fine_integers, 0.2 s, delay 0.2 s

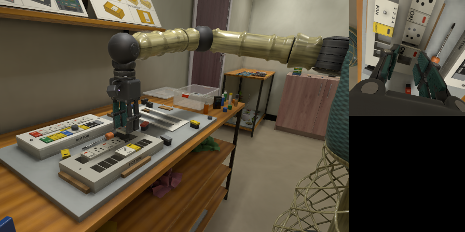R 820 -246 879, 0 -1 -100, 68 -73 0, 41. Base. Camera 841 388 1138, -26 -91 -34, -97 25 5
81970,-24641,87925,29209,11473,-104,4068,0,0,0

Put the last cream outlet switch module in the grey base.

81956,-24641,87016,29207,11474,-107,3219,-1,0,-2
